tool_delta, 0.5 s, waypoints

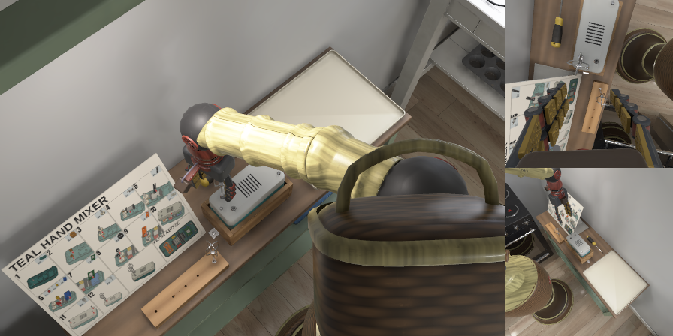R -91 1118 462, -1 100 1, 84 1 -55, 66. Base. Camera 1439, -1 91 41, 100 1 0

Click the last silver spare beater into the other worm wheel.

R436534532500499408500 B500500500
